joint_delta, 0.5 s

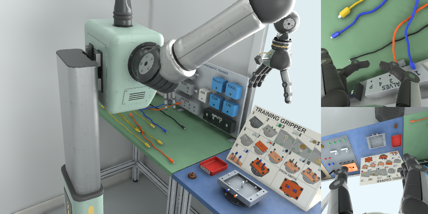R joints 151 44 -136 108 -80 38 50, 479 -311 1337, 0 0 -100, 0 100 0, 126, tips 0 -75 145, 23 74 147, 0 74 147, -23 74 147. L joints 84 62 -109 88 -59 -1 -2, 532 415 971, 9 -7 -99, 47 88 -2, 20, tips 0 20 129, 23 -103 129, 0 -18 131, -23 -103 129. Torso joints 912. Base. Camera -353 -964 1707, 47 78 -42, 87 -49 6

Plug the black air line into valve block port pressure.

R502500500500499501500500t500500500i500500500m500500500 L532411444470497557265499t500500500i500500500m500500500r500501501 T499 B500500500
